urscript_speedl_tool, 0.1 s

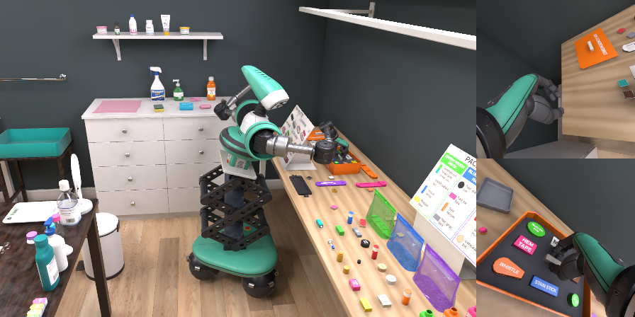R 611 893 2007, 2 100 -1, 98 -2 18, 8, tips 14 36 123, 23 59 125, 6 59 125, -10 43 56, -22 41 51. L 252 748 2534, 1 100 0, -87 1 -50, 22, tips 15 -29 125, 24 -65 126, 7 -66 125, -10 -40 66, -21 -39 59. Base. Camera 953, 1 42 91, 100 -2 0

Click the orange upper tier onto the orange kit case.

speedl(in_tool([-0.001, 0.001, -0.045, 0.00, 0.00, 0.00]), a=5) # right
rq_move(255) # right
set_thumb([0.000, 0.000, 0.000]) # right
set_index([0.000, 0.000, 0.000]) # right
set_middle([0.000, 0.000, 0.000]) # right
set_ring([0.000, 0.000, 0.000]) # right
set_little([0.000, 0.000, 0.000]) # right
speedl(in_tool([0.000, 0.000, 0.000, 0.00, 0.00, 0.00]), a=5) # left
rq_move(196) # left
set_thumb([0.000, 0.000, 0.000]) # left
set_index([0.000, 0.000, 0.000]) # left
set_middle([0.000, 0.000, 0.000]) # left
set_ring([0.000, 0.000, 0.000]) # left
set_little([0.000, 0.000, 0.000]) # left
set_base([0.000, 0.000, 0.00])
